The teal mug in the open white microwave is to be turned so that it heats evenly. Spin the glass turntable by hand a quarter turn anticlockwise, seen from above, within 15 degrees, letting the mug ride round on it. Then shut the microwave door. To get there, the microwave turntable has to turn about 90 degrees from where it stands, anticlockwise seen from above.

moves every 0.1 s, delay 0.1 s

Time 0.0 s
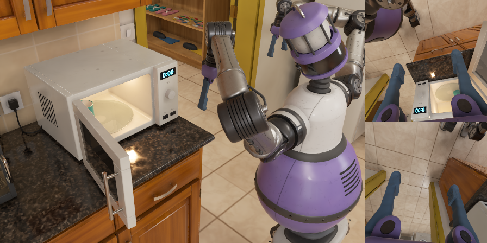C533 R609660642500600500427500431100e685620624 L524640493500600500428500431100e532605416

hold
L497502502501500501500
L492505504501499502470
L482510508503499504500
L471515514505498506460
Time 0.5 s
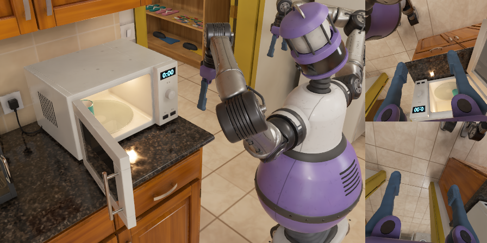C533 R609660642500600500427500431100e685620624 L522642495498600501428499430074e531605416

L463520518506497508470
L458523521508497509460e487504504
L455524522508497510475
L454525522508497511474
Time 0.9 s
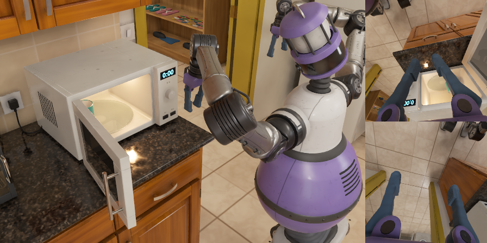C533 R609660642500600500427500431100e685620624 L505651503486598511431498427016e526607418

L454525523509497511500
L455524522509496511500
L455524522508496511500
L454524523508497511500e487500514
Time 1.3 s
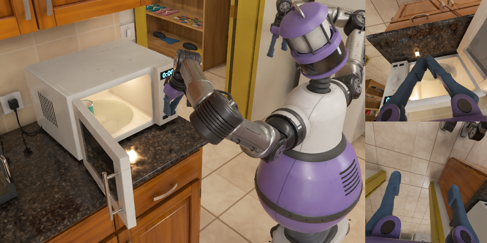C533 R609660642500600500427500431100e685620624 L485662513470593521436497423000e518609422

L454524522509497511500e487500516
L455523522509497511500
L455523522509497511500
L454524522509496511500
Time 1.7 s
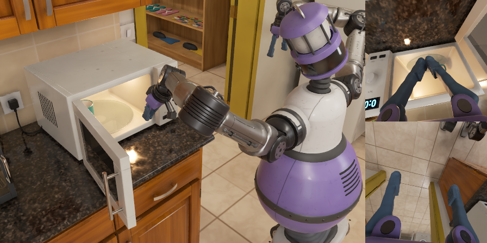C533 R609660642500600500427500431100e685620624 L464673523455584531440497420000e512609429

L454523522508496511500
L454523522508497511500
L455523522509497511500
L455523522509497511500
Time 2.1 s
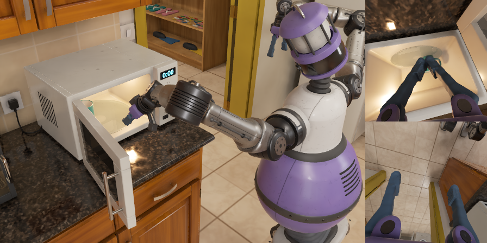C533 R609660642500600500427500431100e685620624 L444684532441572537445497417000e503611441

L457521521508497510500
L461519519508497509500
L470515514506498508500
L480510509504499505500
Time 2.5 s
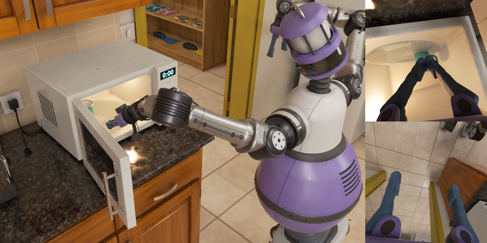C533 R609660643500600500427500431100e685620624 L427693541430559541449499414000e492621452

L490504505503499503500
L497500502
hold
hold
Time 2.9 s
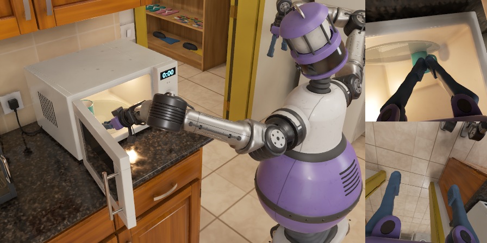C533 R609660642500600500427500431100e685620624 L423695543428555542450500414000e489626454

L499500501
L495501503
L490503505
L482506510
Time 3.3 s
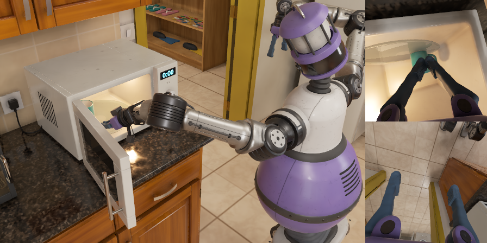C533 R609660642500600500427500431100e685620624 L421695544428554542449500414000e489626455

L474508514
L471509515
L473510514
L481511510
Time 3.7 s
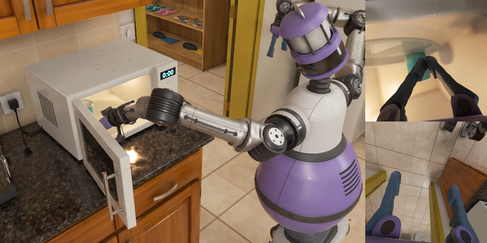C533 R609660642500600500427500431100e685620624 L410699550428555542450500414000e486628465

L490512506
L495511502
L497509501
L498508501
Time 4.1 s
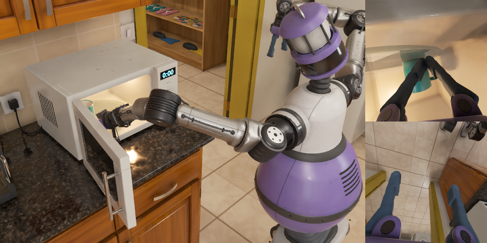C533 R609660642500600500427500431100e685620624 L405704552428555542449500414000e485633472

L499507501
hold
L500502500
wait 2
L504502500
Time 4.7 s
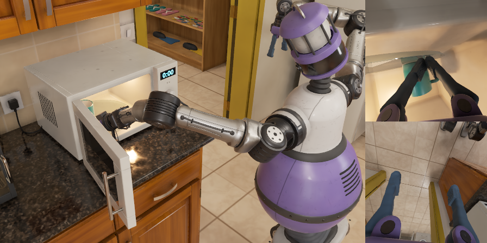C533 R609660642500600500427500431100e685620624 L405706552428554542450500414000e484635472

L508502500500501500500
L515502501500503500500
L522502503500504499500
L527502506500505499500
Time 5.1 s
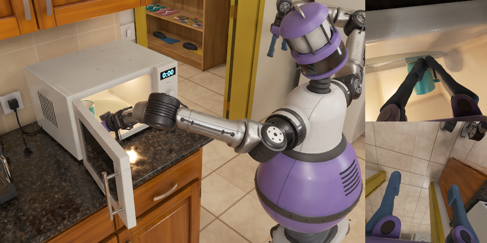C533 R609660642500600500427500431100e685620624 L410706553428554544447500415000e484634470

L530502510500505500500
L530502514500505500500
L528502517500506499500
L526502519499506499500
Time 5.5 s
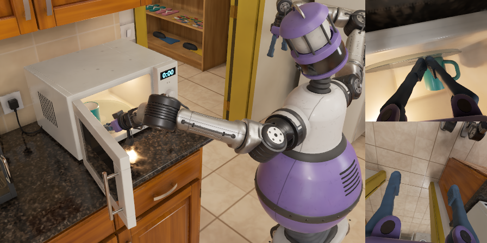C533 R609660642500600500427500431100e685620624 L422706557432554550441500419000e484633466

L525502522500506500500e499502509
L522502526500506500500e499503512
L519502527500506499500
L516502528500505499500
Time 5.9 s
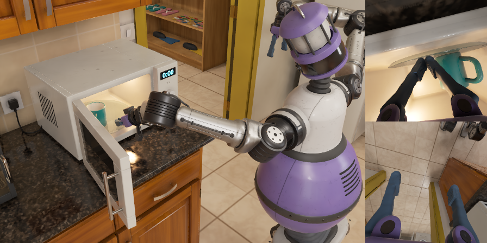C533 R609660642500600500427500431100e685620624 L432706568436554555434500425000e484633470

L514502529500505499500
L510502528499505500500
L506502524499505500500
L503502517
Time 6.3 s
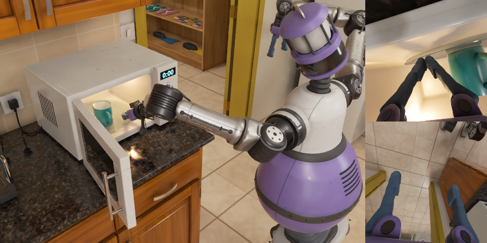C533 R609660642500600500427500431100e685620624 L437706580441554559429499429000e485633480

L502502511500502499500e499506505
Le498506500
L501502501
hold
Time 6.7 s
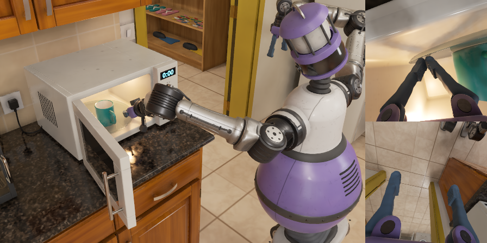C533 R609660642500600500427500431100e685621624 L438706584442555561427500431000e486634483

hold
L502496499
L504489497
L511482488
L521481477
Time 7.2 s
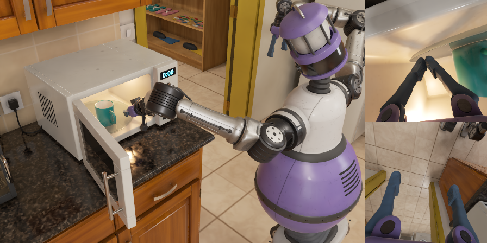C533 R609660643500600500427500431100e685621624 L438704583443555561427500431000e486632482

L528482468
L532483463
L532483460500499499500
L528481458499497498500
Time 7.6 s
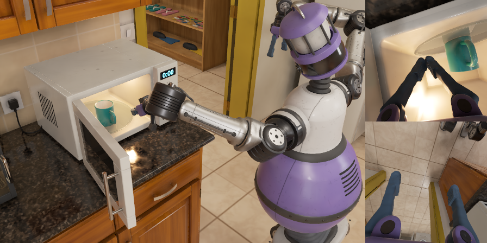C533 R609660642500600500427500431100e685621624 L450695570443555561427500431000e488626467

L519478454498495496500e514488454
L512476452497493494500e518489452
L505475451496491492500e521490455
L500474451496489491500
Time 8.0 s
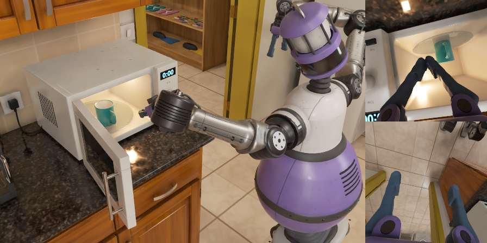C533 R609660642500600500427500431100e685620624 L459686550442559556432503427000e494621446

L498473451496489491500
L498474451496489491500
L498474451496489491500
L498473451496489491500
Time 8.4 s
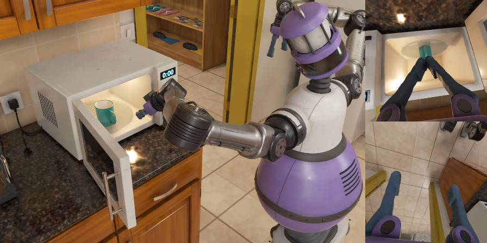C533 R609660642500600500427500431100e685620624 L459674529442569544445507417000e503621427

L498473451496489491500
L499473451495489490500
L499473451495488490500
L498472450496488491500
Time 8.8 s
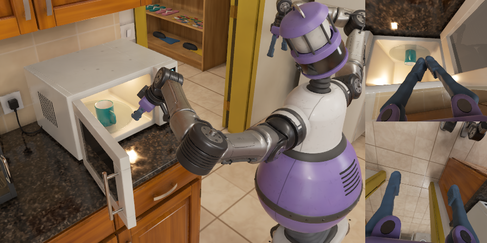C533 R609660642500600500427500431100e685620624 L459662507447579531460509409000e511627414

L498472450496489491500
L498472450495489491500
L496473450495488491500
L492475451496488491500
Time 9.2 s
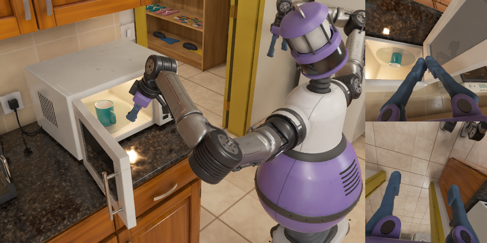C533 R609660642500600500427500431100e685620624 L458650486454587518476508403000e518626408

L481481453496489491500
L470487456496489491500
L461493462496490492500
L457499467496491493500
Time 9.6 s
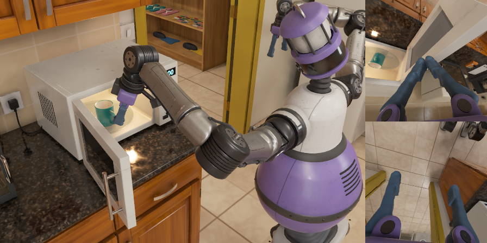C533 R609660642500600500427500431100e685620624 L451642466465593507493505400000e521622409

L460510471497492494500
L467521476497493496500
L480532486498496498500
L495538496
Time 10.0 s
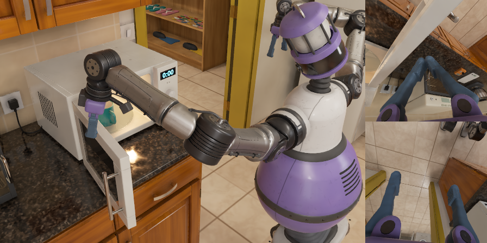C533 R609660642500600500427500431100e685620624 L434646453474597499505501400000e514620416

L510533504
L520521510
L526510513
L530504516
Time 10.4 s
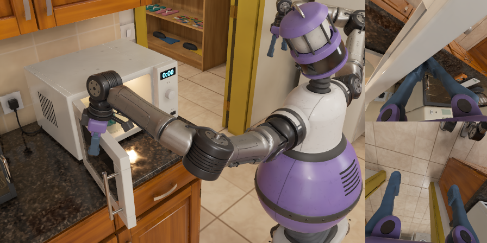C533 R609660642500600500427500431100e685620624 L437659454474597499506500400000e514627411

L534499521
L537499526
L538499532501502501500
L538498537502504503500
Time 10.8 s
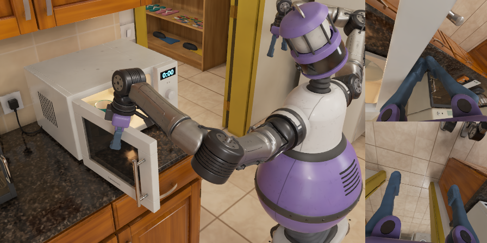C533 R609660642500600500427500431100e685620624 L452660464474596498506500400000e519626408

L534499541503508507500
L530500544504512510500
L525499547505514511500e497496505
L521499551505515511500e494491511
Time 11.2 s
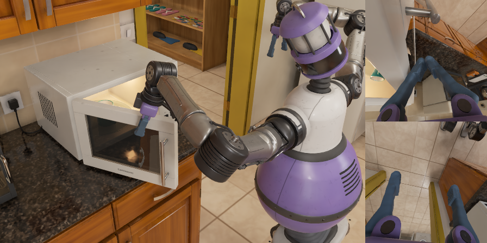C533 R609660642500600500427500431100e685620624 L467660481464593505495503400000e520625407

L516499553505514511500
L511499554505514511500
L506498555505514512500
L501498556505514512500
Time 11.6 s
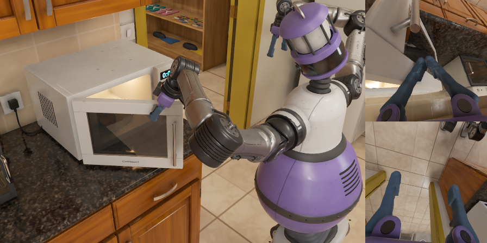C533 R609660642500600500427500431100e685620624 L475659504451585520473506404000e517618415

L496498557505515512500
L491498557505515512500
L487498554505514511500
L484498550505514510500
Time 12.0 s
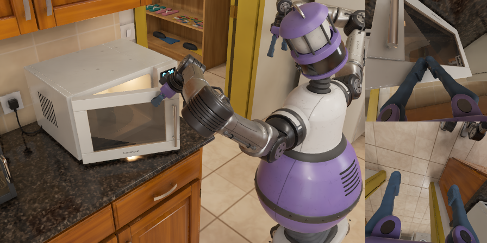C533 R609660642500600500427500431100e685620624 L474659529442573536452505412000e513608430

L483498542505512509500
L483498534504509508500
L485498526503507507500e486506515
L486498520502506506500e484512509
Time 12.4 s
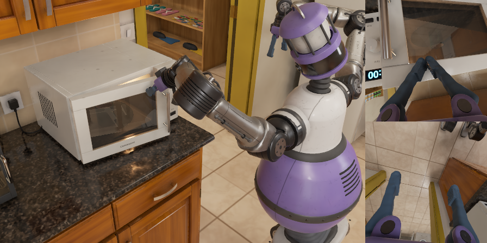C533 R609660642500600500427500431100e685621624 L467659547441563549438503422000e508605442

L487499515502505504500e488509507
L489500513502503503500e493504508
L491499512501502502500
L491499511
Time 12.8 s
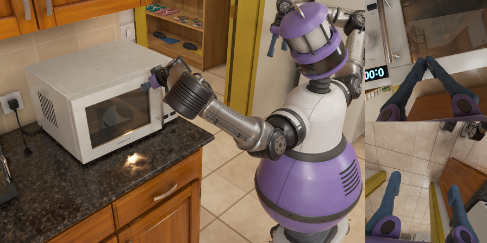C533 R609660642500600500427500431100e685620624 L462659555440558555432500426000e503608447

L491499511e495502509
L490500510e492505509
L490500511e492506508
L489500512e493505508
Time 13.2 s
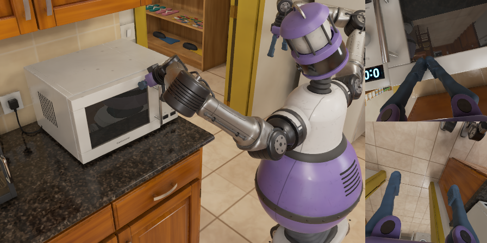C533 R609659642500600500427500431100e685620624 L459658558441558556431500427000e501609450

L492500509
hold
hold
L495499506
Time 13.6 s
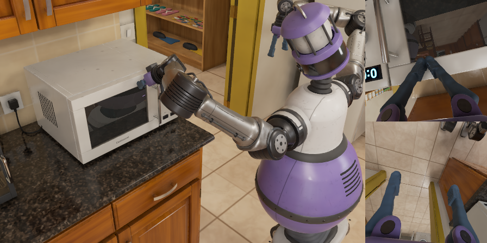C533 R609659642500600500427500431100e685620624 L459658559441558556431500427000e499610451

L499498502501500501540
L507495494501500501540
L517492484500500500540
L526491474500499500540
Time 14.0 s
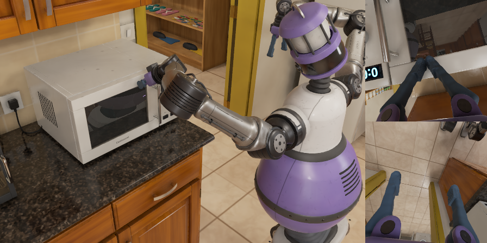C533 R609660643500600500427500431100e685620624 L460657559441557556431500428007e500610449

L529491470500499500540
L526492473500500500540
L522494479500500500538e505510476
L515496485
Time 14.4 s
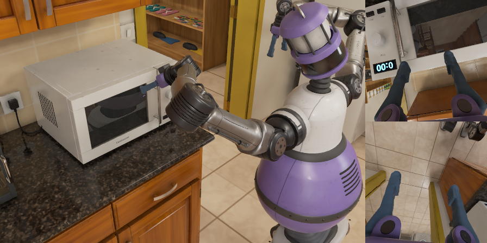C533 R609660642500600500427500431100e685620624 L471653547440557556431500427086e504612436

L509497491499500499500
L504499496
hold
hold
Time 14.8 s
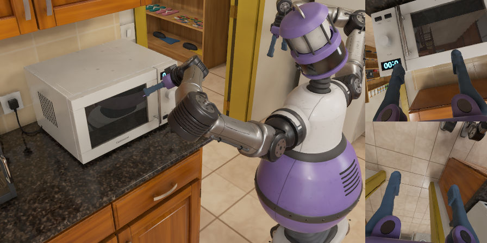C533 R609660642500600500427500431100e685620624 L476652542441557556431500427100e505615431

hold
hold
hold
hold
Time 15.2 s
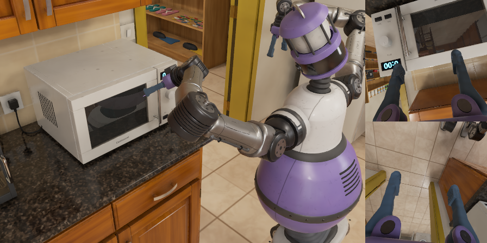C533 R609660642500600500427500431100e685620624 L476652542441558556431500427100e505615431

hold
hold
hold
hold
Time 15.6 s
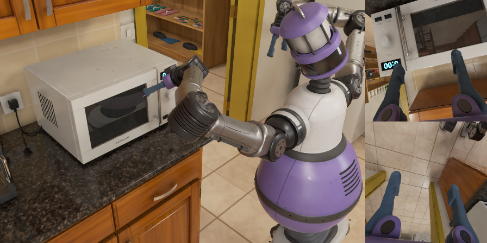C533 R609660642500600500427500431100e685620624 L476652542441558556431500427100e505615431

done
